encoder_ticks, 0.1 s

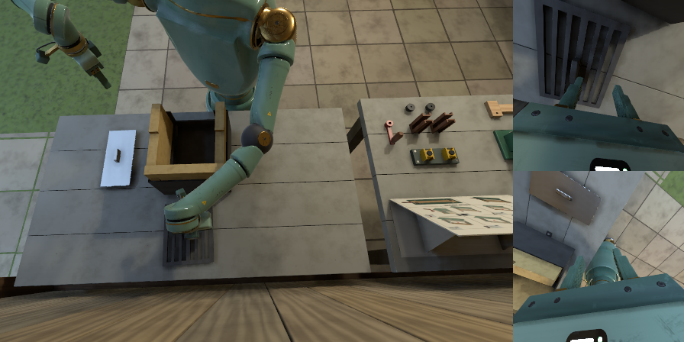R joints 113 58 -80 128 -120 126 47, 408 -235 985, 1 0 -100, -34 -94 -1, 52. L joints 82 17 -54 46 94 -116 -88, 675 235 801, 0 0 -100, -55 84 0, 55. Torso joints 219. Base. Camera 697 452 1645, -31 -15 -94, -43 90 0
3330,2713,1141,3506,685,3477,2584,52,2982,2246,1438,2569,3113,723,1052,55,219,0,0,2048

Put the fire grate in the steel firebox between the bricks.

3330,2712,1142,3506,685,3477,2585,52,2981,2247,1438,2572,3113,723,1052,55,219,12,-9,2029
